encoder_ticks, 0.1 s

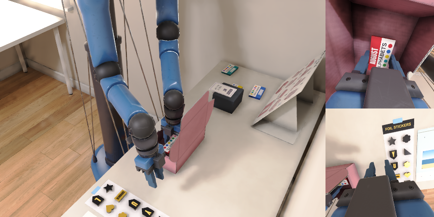R joints 30 5 92 6 -87 -30, 464 -411 119, 21 0 -98, 0 -100 0, 30. L joints -52 24 50 -2 -73 -37, 378 -159 26, 3 0 -100, -100 0 -3, 57. Torso joints 827. Base. Camera 830 -914 937, -43 64 -64, 83 56 0
2390,2107,3097,2116,1058,1708,30,1453,2318,2616,2030,1223,1624,57,827,0,0,2048

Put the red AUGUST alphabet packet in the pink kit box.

2390,2107,3097,2116,1058,1708,30,1453,2326,2588,2030,1242,1625,71,827,0,0,2048
